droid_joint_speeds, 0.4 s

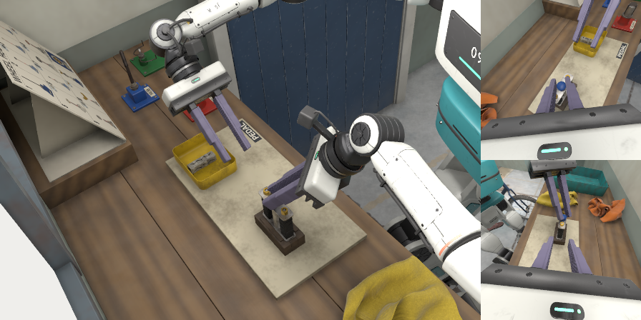R joints 96 30 -103 47 -28 90 -95, 555 -123 154, -25 75 -62, 95 33 0, 36. L joints 88 32 -85 116 -123 68 55, 516 -4 132, 55 -38 -74, -57 -82 0, 22. Torso joints 302. Camera 635 570 876, -8 -67 -73, -95 27 -14

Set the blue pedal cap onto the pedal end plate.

[0.00, -0.01, 0.00, -0.02, 0.00, 0.01, 0.00, 0.72, -0.04, -0.01, -0.03, -0.02, 0.01, 0.01, -0.02, 1.00, -0.001]
